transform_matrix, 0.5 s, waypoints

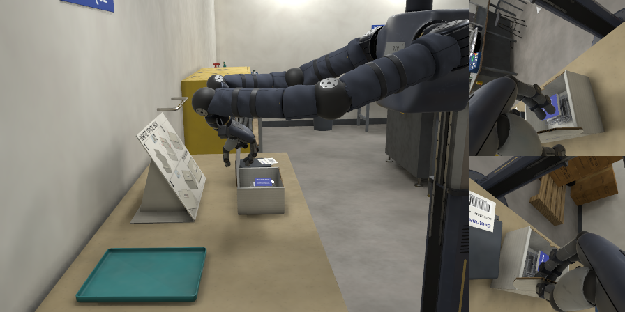R 547 -242 179, 17 37 -91, -90 43 0, 0, tips 14 41 124, 23 52 125, 6 56 125, -10 40 63, -21 39 57. L 577 54 180, 10 -40 -91, 97 24 0, 41, tips 15 -16 124, 24 -71 125, 6 -73 125, -10 -40 66, -21 -39 60. Base. Camera 679 1260 508, -7 -97 -25, -100 8 -3
right matrix: -0.399 -0.901 0.173 0.547 -0.823 0.434 0.366 -0.242 -0.404 0.004 -0.915 0.179; gripper: 0.000; thumb: 0.014 0.041 0.124; index: 0.023 0.052 0.125; middle: 0.006 0.056 0.125; ring: -0.010 0.040 0.063; little: -0.021 0.039 0.057
left matrix: -0.219 0.971 0.099 0.577 0.887 0.241 -0.395 0.054 -0.407 0.002 -0.913 0.180; gripper: 0.041; thumb: 0.015 -0.016 0.124; index: 0.024 -0.071 0.125; middle: 0.006 -0.073 0.125; ring: -0.010 -0.040 0.066; little: -0.021 -0.039 0.060
base: 0.000 0.000 0.000

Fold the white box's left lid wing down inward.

right matrix: -0.417 -0.890 0.185 0.544 -0.814 0.456 0.361 -0.241 -0.406 0.000 -0.914 0.179; thumb: 0.018 0.060 0.116; index: 0.021 0.043 0.121; middle: 0.005 0.047 0.120; ring: -0.010 0.040 0.059; little: -0.021 0.040 0.053
left matrix: -0.236 0.966 0.107 0.574 0.882 0.259 -0.393 0.054 -0.408 0.002 -0.913 0.180; gripper: 0.022; thumb: 0.015 -0.026 0.124; index: 0.024 -0.062 0.125; middle: 0.006 -0.063 0.125
